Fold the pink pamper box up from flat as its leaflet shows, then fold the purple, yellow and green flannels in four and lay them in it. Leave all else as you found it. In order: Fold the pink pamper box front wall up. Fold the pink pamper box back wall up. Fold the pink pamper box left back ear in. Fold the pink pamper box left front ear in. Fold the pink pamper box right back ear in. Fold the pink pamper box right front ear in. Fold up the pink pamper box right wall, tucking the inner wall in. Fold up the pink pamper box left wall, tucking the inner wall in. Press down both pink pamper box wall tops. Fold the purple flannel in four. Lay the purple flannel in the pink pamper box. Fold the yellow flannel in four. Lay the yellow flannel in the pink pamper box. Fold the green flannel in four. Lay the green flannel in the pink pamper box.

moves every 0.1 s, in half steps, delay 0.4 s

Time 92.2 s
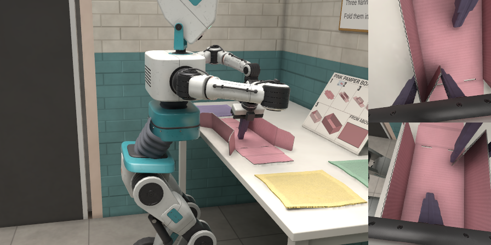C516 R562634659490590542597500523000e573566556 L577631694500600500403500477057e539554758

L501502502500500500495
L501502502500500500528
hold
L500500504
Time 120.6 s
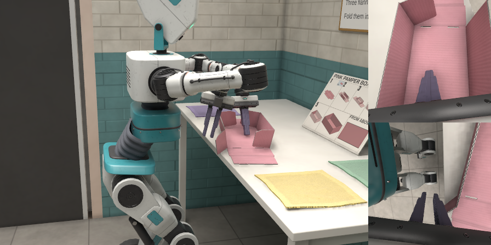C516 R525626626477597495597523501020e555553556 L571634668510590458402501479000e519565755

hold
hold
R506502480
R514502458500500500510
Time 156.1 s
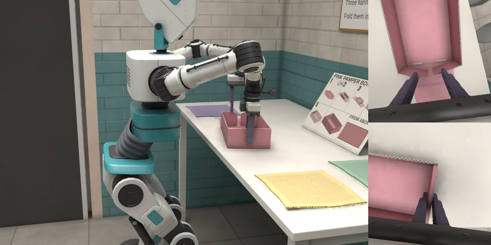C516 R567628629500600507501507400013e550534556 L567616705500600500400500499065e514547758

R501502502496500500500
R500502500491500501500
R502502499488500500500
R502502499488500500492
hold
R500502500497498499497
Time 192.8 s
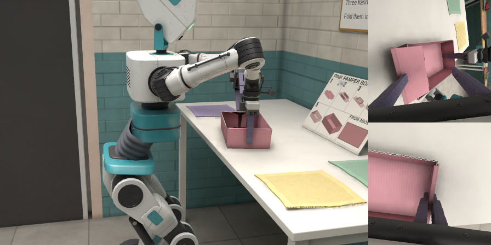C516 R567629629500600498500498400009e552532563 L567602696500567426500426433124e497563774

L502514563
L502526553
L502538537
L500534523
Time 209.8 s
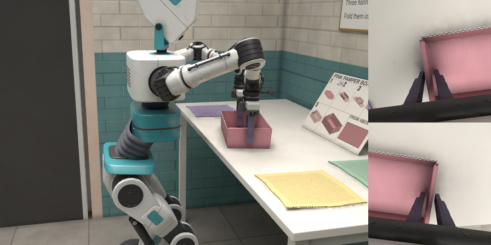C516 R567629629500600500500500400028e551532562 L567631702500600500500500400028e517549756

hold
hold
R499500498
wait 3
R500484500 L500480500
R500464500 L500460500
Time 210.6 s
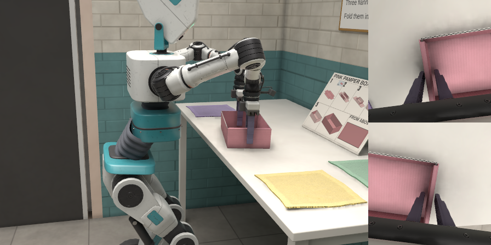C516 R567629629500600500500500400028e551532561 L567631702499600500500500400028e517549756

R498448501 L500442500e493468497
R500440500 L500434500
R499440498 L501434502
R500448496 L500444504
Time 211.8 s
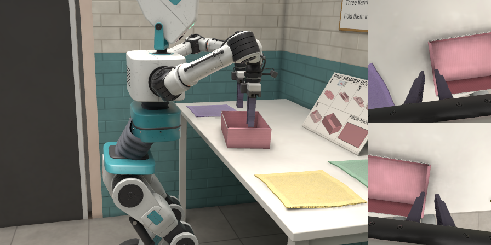C516 R567610626500600500500500400028e545527555 L567610706500600500500500400028e513540757

R500510500 L499510503
R499518498 L499518503
R500518500e502500503 L501518502
R500514500 L500514500
R500510500 L500510500
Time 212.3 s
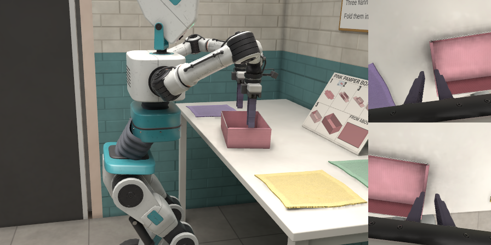C516 R567611625500600500500500400028e545527555 L567611706500600500500500400028e512541758

R500508500 L500510500
hold
hold
hold
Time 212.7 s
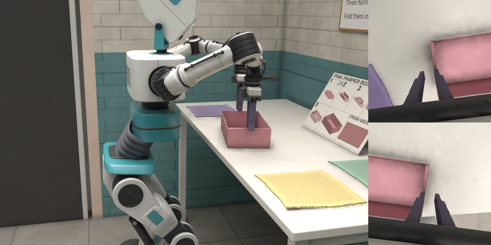C516 R567614625500600500500500400028e546528555 L567614707500600500500500400028e513542758

R499490498 L500488500
R499472498 L498466501e495478496
R500454500500498500500 L496444498e491466494
R498446501500496500505 L489436497500498500505
R497444502500492500500 L478436495500492500500
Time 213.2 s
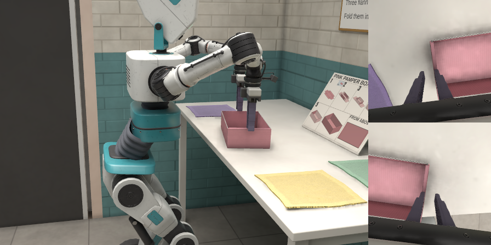C516 R567614625500600500500500400028e546528555 L567614707500600500500500400028e512543758

R493444504498490501509 L464438495500488500509
R488442507500488500500e488476507 L451444490500486500500
R486442511500486500513e486474509 L446450489501486502505
R486446511500486500500 L446454489501486502500
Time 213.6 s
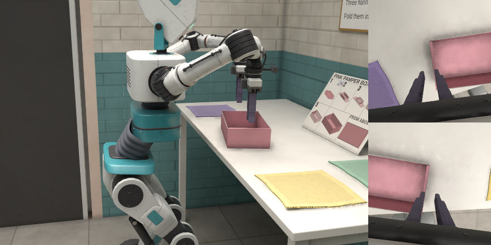C516 R566602625500600500503500400028e543525554 L564600706500600500503500400028e510536758

R485450510500486500504 L450458491500486500504
R485456510498486501500 L455464493500486500500
R488464507500488500500 L464470492499488503500
R493480504500492500500 L480482494499494503500
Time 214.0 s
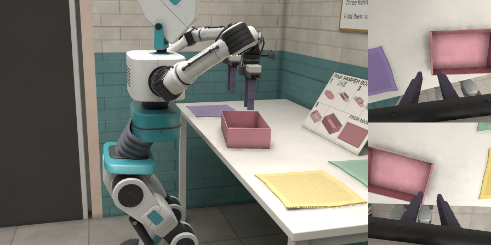C516 R564591627500600500512500401041e541521555 L554590704500600500512500401041e505531759

L493494497
hold
hold
hold
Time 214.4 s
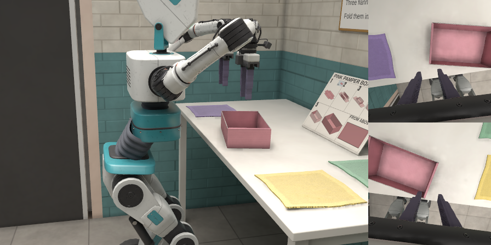C516 R561582628500600500522500402045e539518556 L545582702500600500521500402045e500527761

B500500503
B500500510
B500500518
B500500525
R501500502 B500500531
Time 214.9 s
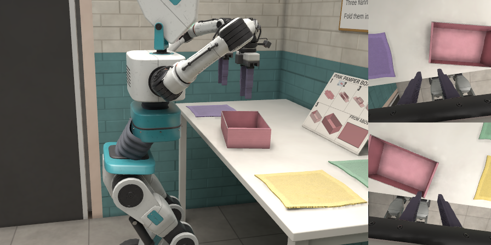C516 R561582629500600500522500403045e540518557 L545582702499600500521500402045e500527761

L498500501 B500500537
B500500544
B500500550
L500500500500498500500 B500500555
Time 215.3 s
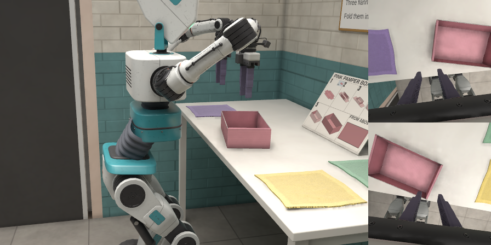C516 R562582634500600500527500404045e544518561 L542582706499600500526500404045e494527763

R499500503 B500500560
B500500565
L499500503 B500500569
B500500573
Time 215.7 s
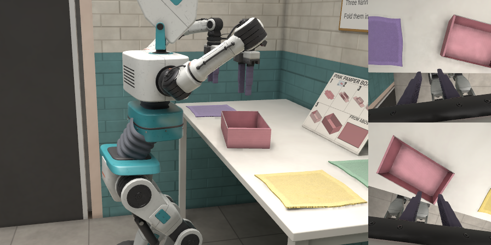C516 R562582647500600500540500408045e554518573 L533582717499600500539500408045e478527766

B500500576
B500500578
B500500580
B500500581
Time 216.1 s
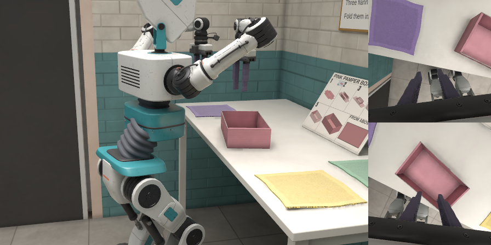C516 R560582668500600500557500418045e567517593 L517582730500600500557500418045e454527767

B500500582
B500500582
B500500581
B500500580
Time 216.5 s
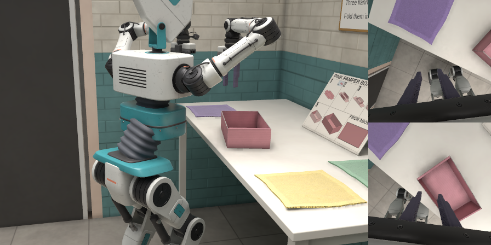C516 R551582691500600500575500434045e576517620 L495582741500600500575500434045e424527762

B500500578
B500500576
B500500573
B500500569
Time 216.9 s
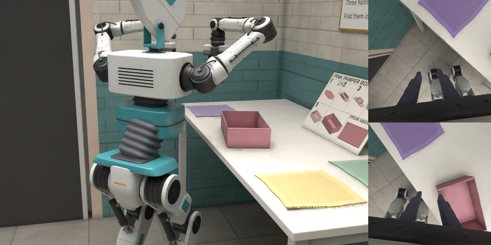C516 R534582715500600500591500458045e578517658 L466582747500600500591500458045e389527745

B500500565
B500500560
B500500555
L502500499 B500500550
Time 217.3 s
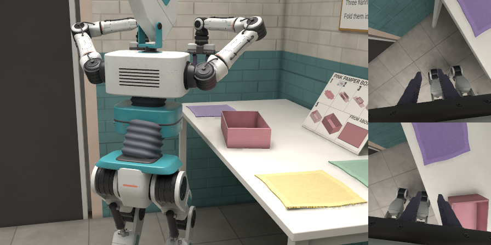C516 R518582729500600500597500477045e574517678 L445582746500600500597500478045e373527731

R502500499 B500500544
B500500538
B500500531
B500500524
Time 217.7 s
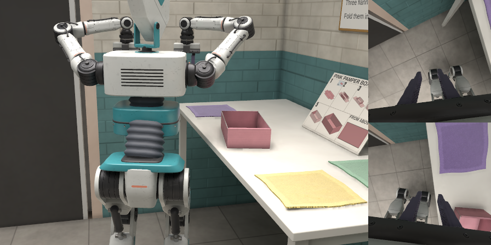C516 R501582738500600500600500496045e565517699 L426582742500600500600500496045e358527713

B500500518
R503500501 L503500501500502500500 B500500511
B501500504
L501500502 B511500500
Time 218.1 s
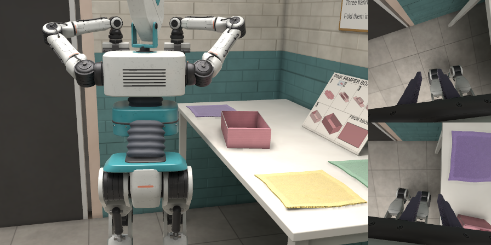C516 R490582743500600500600500508045e558518711 L415582737500600500600500508045e351527701

R500500500 B526500499
B540500500
B545500500
B540500500
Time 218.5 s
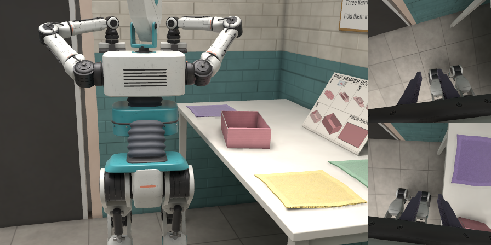C516 R486582744500600500599500512045e556518715 L412582735500600500599500511045e349527697

B527500500
B511500500
B501500495
B499500487
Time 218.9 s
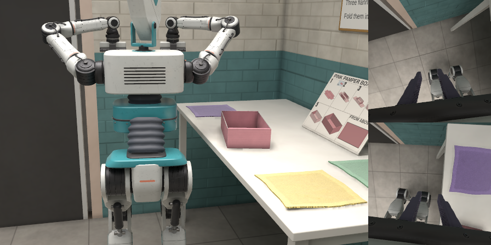C516 R485582759500600500599500512045e554518730 L410582751500600500599500511045e347527712

B501500478
B504500469
B506500461
R502500499 B507500454
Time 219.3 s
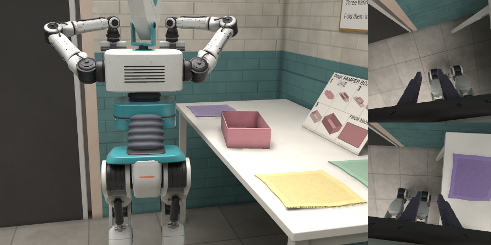C516 R485582766500600500599500511045e554518736 L410582758500600499599500510045e347527721

L503500501 B507499447
B508499441
B509500436
B510500431
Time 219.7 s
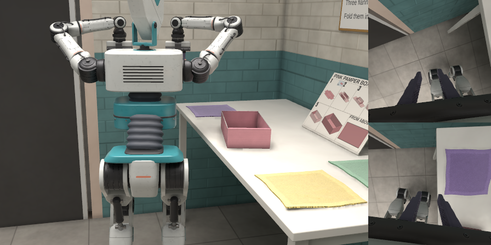C516 R495582764500600500600500500045e562518726 L420582764500600500600500500045e354527736

R500500500 B510499426
B510499423
B510499422
L500500500 B511499421
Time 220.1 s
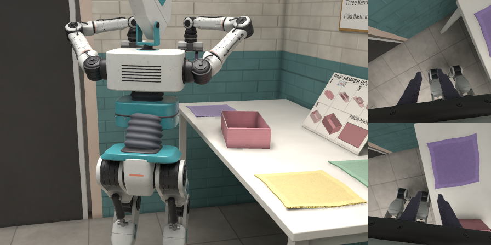C516 R512582759500600500598500482045e571518708 L439582773500600499598500481045e370527759

R500500500 B511499420
B511500421
B510500423
B510499425
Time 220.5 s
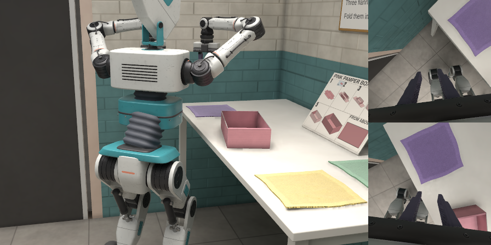C516 R531582749500600500592500462045e577518690 L462582779500600499592500461045e388527777

B509499429
B509499434
B508499439
B507500445
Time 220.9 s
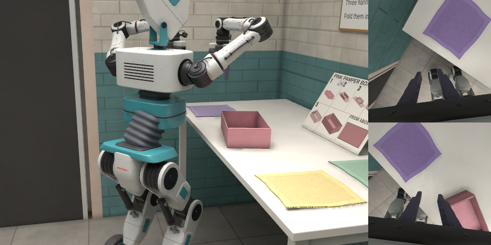C516 R548582734500600500580500440045e579518665 L489582779499600500580500440045e416527795

B506500452
R498500501 L498500501 B506500459
L498500501 B505500467
B504500475
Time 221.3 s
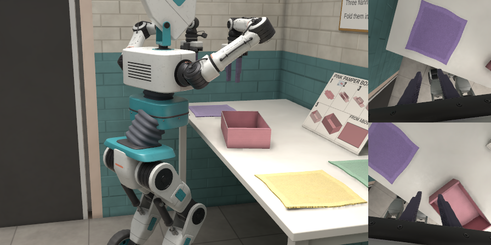C516 R560582717500600500566500425045e576518644 L511582774499600500565500424045e444527805

B502500483
R499500503 L498500501 B501500492
hold
hold
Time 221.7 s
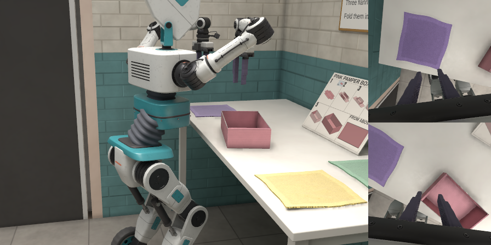C516 R566582706500600500556500417045e572518631 L525582769499600500555500416045e462527808

hold
hold
R501506513500490500500 L506506510500514500500
R502512525500482500500 L514512522500528500500
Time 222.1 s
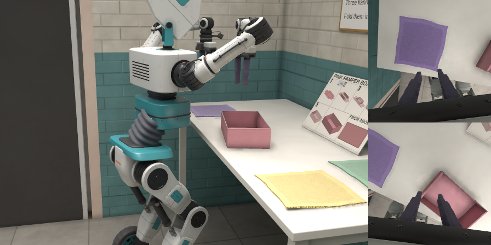C516 R567582704500600500553500415045e570518629 L528582768499600500552500415045e466527808

R501516532500478500500 L517518527500534500500
R502518534500478500500 L518518529500534500500
R503518536500480500500 L519518530500534500500
R503520538500478500500 L520518532500532500500
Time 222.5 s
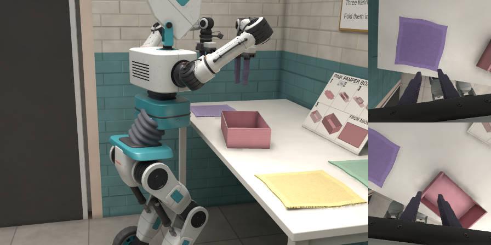C516 R567583706500600500557500418045e571518631 L529583769500600500546500411045e466529809

R503520543500478500500 L522520536500532500500
R503522543502478499500 L522522536502534499500
R504522545502478499500 L523522537502534499500e505514504
R503522546500480500500 L524522539500532500500e507514503
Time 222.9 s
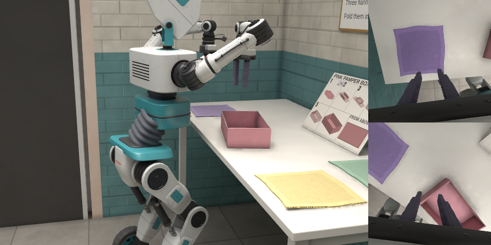C516 R567586712500600500568500427045e573519637 L532586775499600500524500403045e468532811

R502524548500480500500 L524524539500532500500e507516503
R505526549502478499497e500512545 L526526541502534499497
R505524549502478499500e498512546 L526524541502534499500
R503524550500478500500e498516549 L527524542500534500500
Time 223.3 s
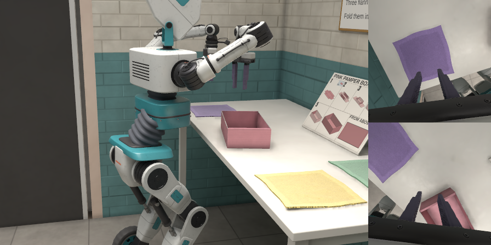C516 R568591722500600500580500440045e575522647 L537591783499600500499500400045e469536812

R504526552500480500500e498520549 L528526541500534500500
R504526552502480499500e497522547 L528526541501534497500
R503526550503478501500e494522546 L527524542501532497500
R504526552502478499500 L527524542500532500500
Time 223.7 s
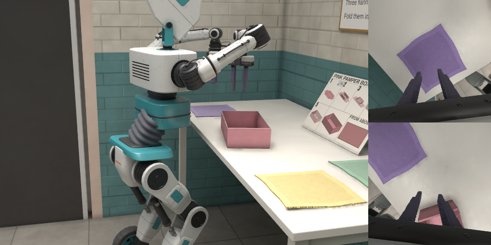C516 R569596733500600500589500454045e574525658 L542596792499600500474500404045e471540812

R504526552500478500500 L527526542500534500500
R503526550500478500500 L526528541502534499500
R504530547502480499500 L524530539502534499500
R504532545502480499500 L525530536502534499500
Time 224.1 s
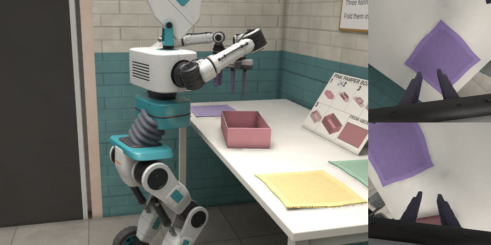C516 R569603745500600500596500471042e573531672 L549603803500600500447499415042e476545812

R504534540502478499500 L523532533501532497500
R502536537502478499500 L519536530502532499500
R501538532502480499500 L516540525502534499500
R502540525500480500500 L513542520500534500500
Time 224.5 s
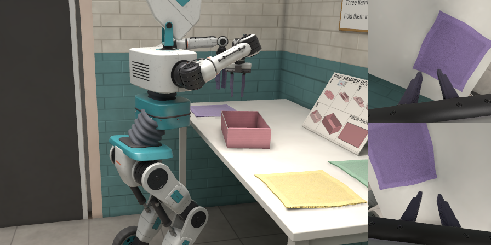C516 R570608755500600499599500486042e570536680 L554608811499600500429499429042e480548811

R502542515500478500500e493522516 L507542512500534500500e508514497
R501544506502478499500 L505542504502532499500
R501542502502482499500 L501540502502528499500
R500538500500486500497 L500538500499524498497
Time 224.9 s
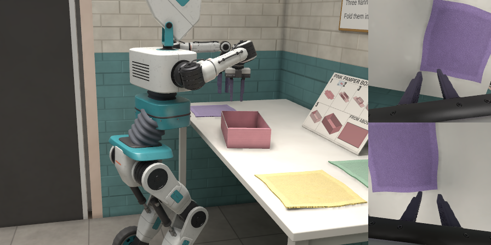C516 R570618764500600500600500504042e567545690 L559618818500600500412500453042e485554809

R500534500500492500497 L500534500499514498497
R500530500500496500497 L500530500500504500500
R502520499500500500497 L500518500
hold
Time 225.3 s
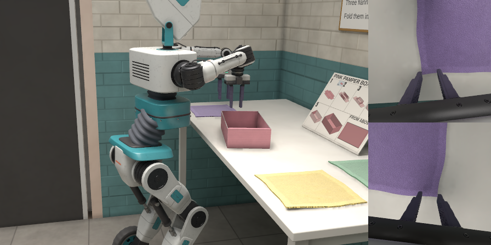C516 R570626765500600500598500518042e567549691 L559626819500600501404500472042e485557809

R500500500
hold
hold
hold
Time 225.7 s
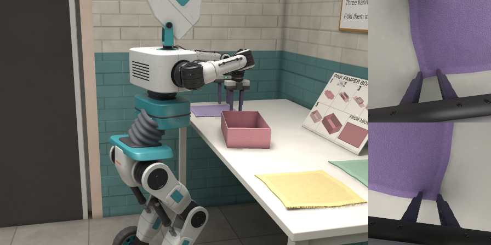C516 R571632765500600500598500522039e567553691 L559632819500600500402500478039e485560810

R500508500 L500508500
R500514500 L500514500
R500514500 L500514500
R500510500 L500510500
L500506500
hold
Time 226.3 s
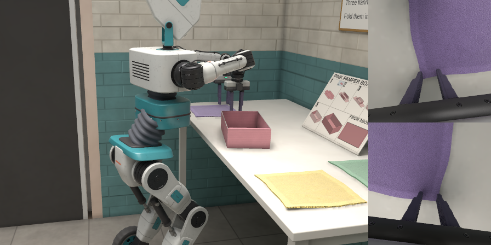C516 R571634765500600500598500522039e567553692 L559634819500600500402500478039e485561810

hold
R500504500500500500494 L500504500500500500494
hold
L500502500
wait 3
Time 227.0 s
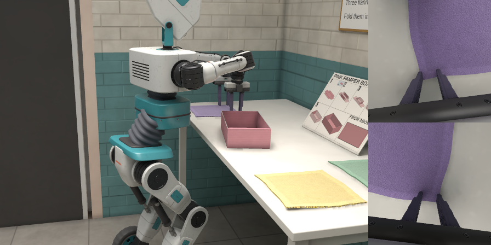C516 R571635765500600500598500522039e567554692 L559635819500600500402500478039e485561810

R500504500500500500493 L500502500500500500493
hold
hold
hold
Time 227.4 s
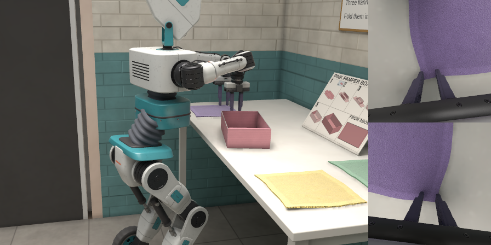C516 R571635765500600500598500522033e567554692 L559634819500600500402500478033e485561810

R500504500500500500492 L501504502500500500493
hold
hold
hold
R500504500500500500493 L500502500500500500493
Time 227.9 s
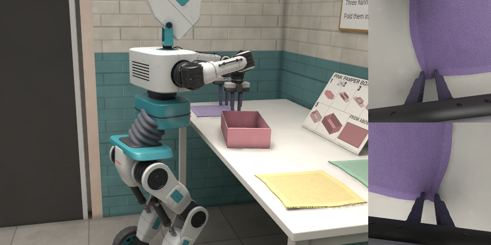C516 R571635765500600500598500522027e567554691 L559634819500600500402500478026e485561810

hold
L501504502
hold
R502504499498500501494 L500504500500500500494
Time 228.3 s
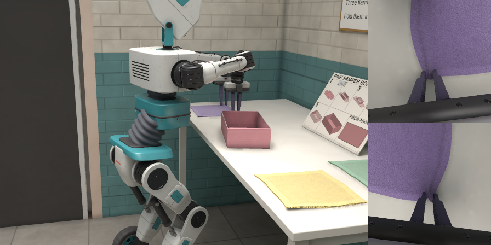C516 R570635766500600500598500521012e567554691 L559634819500600500402500478012e485561810

R502504499498500501494 L500504500500500500494
hold
hold
hold
hold
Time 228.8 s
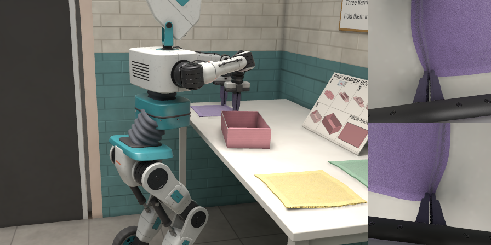C516 R570635766499600500598501521005e567554692 L559634819500600500402500478005e485561810

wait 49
Re505518497
Re508534495
Re508542495
Re506538494
Re502538496 Le500504500
R496490498499498498500 L496490500
R491472496 L490472499
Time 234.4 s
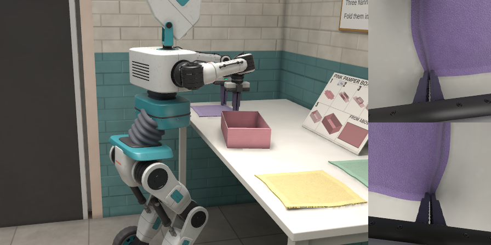C516 R570635766499600500598501521005e568558691 L559634819500600500402500478005e485561810

R483460496501500497500 L485460498
R478462495501500497500 L479460497500500496500e470474516
R475468494500500493500 L473468495502500492500
R469472496501500487500 L469472496504500488500
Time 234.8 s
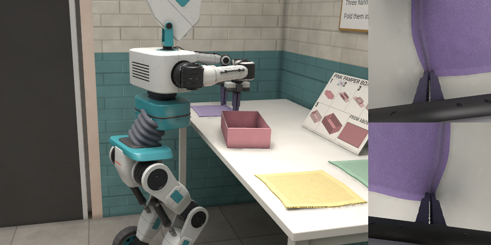C516 R570634765500600500598500522005e569564690 L559634819500600500402500478005e484561810

R465476494502500485500 L466476495503500486500
R462480493503500486500 L464478495502500485500
R461484494503500486500 L461484494502500485500
R458486493502500485500 L458488493502500485500
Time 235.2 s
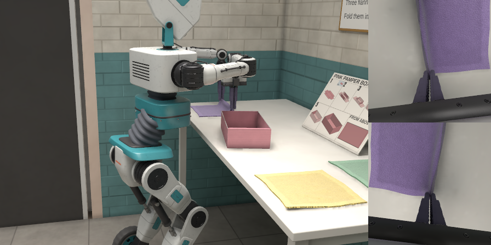C516 R565625764504600501597496522004e570558689 L554625818505600502402505479005e473556815

R454490491502500485500 L455490493503500486500
R454494491503500486500 L455494493501500487500
R455500493503500486500 L457500492501500487500
R458502493502500485500 L457504492502500485500
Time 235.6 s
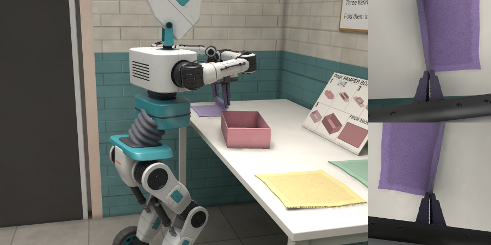C516 R558621763515599503596485522004e570555689 L546621817515599504404516479005e461555819

R458506493500500486500 L457506492502500485500
R460510492503500486500 L458510493503500486500
R462514493503500486500 L464514495503500486500
R465516494503500486500 L468516494503500486500
